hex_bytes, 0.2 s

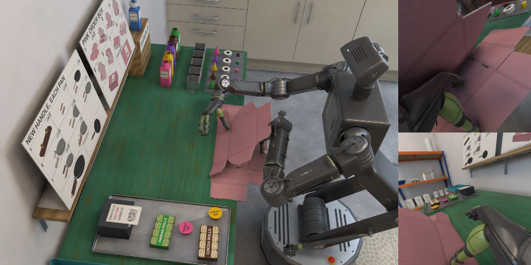R 99 1288 1259, 27 61 -75, -84 -24 -49, 96, tips 13 -13 123, 21 106 124, 4 106 125, -13 107 122, -28 104 102. L 245 1348 1219, -7 100 1, 92 7 -38, 96, tips 15 12 123, 21 -106 124, 4 -106 125, -13 -107 122, -28 -104 102. Base. Camera 2160, 1 72 69, 100 -2 0

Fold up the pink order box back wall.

7E881C7D37E180883500081080680180080080080080080080080080080080080080680881B87B7DC7F7000800800800800800800800800800800800800800800800800800800
